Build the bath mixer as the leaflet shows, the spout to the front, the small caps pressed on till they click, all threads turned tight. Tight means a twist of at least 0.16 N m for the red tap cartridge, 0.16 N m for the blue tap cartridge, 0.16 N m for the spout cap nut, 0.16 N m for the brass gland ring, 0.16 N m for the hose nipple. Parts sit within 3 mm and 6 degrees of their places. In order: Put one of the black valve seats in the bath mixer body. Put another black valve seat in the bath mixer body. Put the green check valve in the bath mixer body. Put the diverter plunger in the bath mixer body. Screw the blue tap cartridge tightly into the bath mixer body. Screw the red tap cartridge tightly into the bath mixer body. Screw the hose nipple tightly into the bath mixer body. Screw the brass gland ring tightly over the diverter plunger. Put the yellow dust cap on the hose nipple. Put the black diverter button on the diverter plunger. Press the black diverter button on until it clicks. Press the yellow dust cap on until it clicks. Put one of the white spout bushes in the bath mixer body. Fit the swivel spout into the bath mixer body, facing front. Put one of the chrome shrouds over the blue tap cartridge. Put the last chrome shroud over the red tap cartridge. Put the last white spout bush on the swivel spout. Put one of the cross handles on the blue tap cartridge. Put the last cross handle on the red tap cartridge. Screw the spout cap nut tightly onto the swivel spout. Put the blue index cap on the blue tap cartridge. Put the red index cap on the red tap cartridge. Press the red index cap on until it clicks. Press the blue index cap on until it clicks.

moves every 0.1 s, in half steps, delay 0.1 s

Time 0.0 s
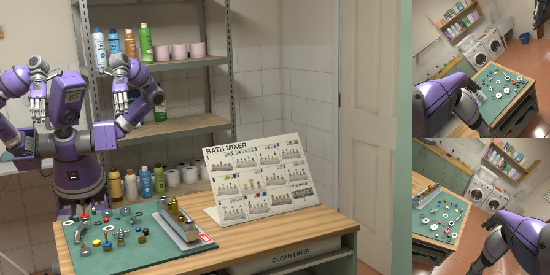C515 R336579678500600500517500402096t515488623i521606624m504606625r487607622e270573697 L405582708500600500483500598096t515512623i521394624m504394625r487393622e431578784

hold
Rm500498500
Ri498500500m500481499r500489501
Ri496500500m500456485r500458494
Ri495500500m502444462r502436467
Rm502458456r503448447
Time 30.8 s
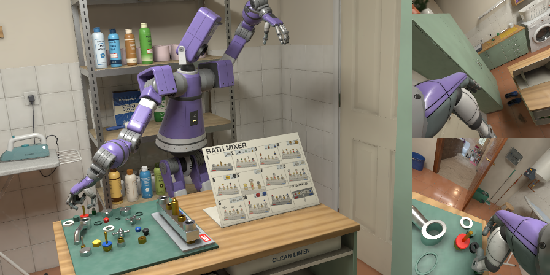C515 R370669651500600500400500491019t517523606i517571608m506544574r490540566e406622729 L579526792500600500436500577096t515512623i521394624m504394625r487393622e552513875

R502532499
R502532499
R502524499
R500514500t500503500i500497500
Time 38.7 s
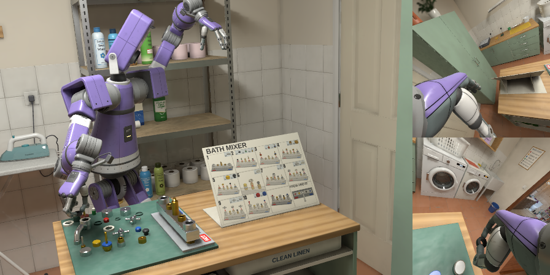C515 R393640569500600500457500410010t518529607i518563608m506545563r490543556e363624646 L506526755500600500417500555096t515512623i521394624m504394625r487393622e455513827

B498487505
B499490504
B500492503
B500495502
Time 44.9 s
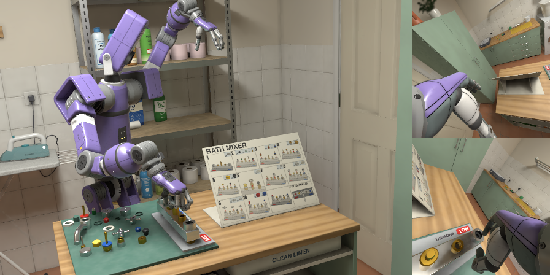C515 R467647590500600499587500451019t517523606i517571608m506544572r490540564e389620640 L501526752500600500416500554096t515512623i521394624m504394625r487393622e449513823

R417454551503478501500m500500501
R432462542503482501500m500500501
R447472533501486502500
R464480522501490502500
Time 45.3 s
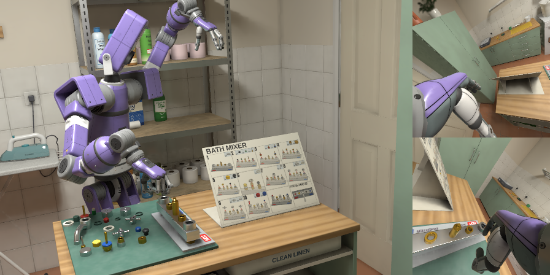C515 R451639600500600500593500464019t517523606i517571608m506544574r490540566e371624639 L501526752500600500416500553096t515512623i521394624m504394625r487393622e449513823

R478488514503494501500
R490494506
R496498500
R498500501
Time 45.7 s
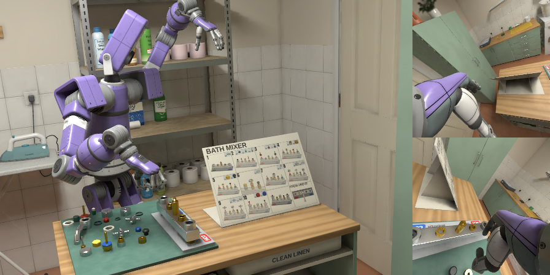C515 R447636603500600500594500467019t517523606i517571608m506544574r490540566e366623639 L501526752500600500416500553096t515512623i521394624m504394625r487393622e449513823

hold
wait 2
B496502500
B486509500
B474517499
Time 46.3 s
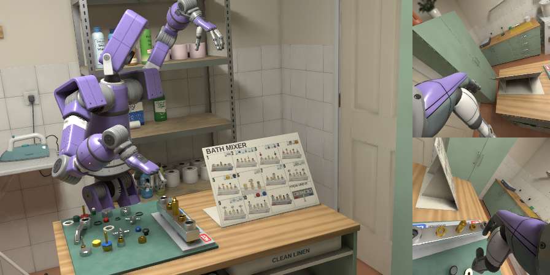C515 R446636603500600501594501467019t517523606i517571608m506544574r490540566e366623639 L501526752500600500416500553096t515512623i521394624m504394625r487393622e448513823

B466522499
B467521499
B476516500
B490507500
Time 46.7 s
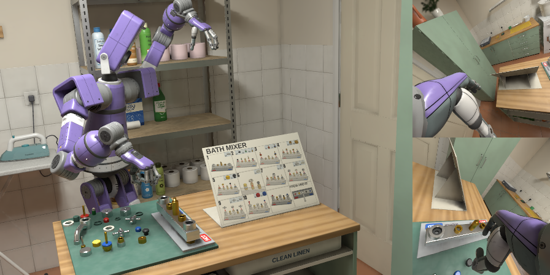C515 R439636618500600500594500467019t517523606i517571608m506544574r490540566e359623653 L494526767500600500416500554096t515512623i521394624m504394625r487393622e442513837

hold
hold
hold
hold
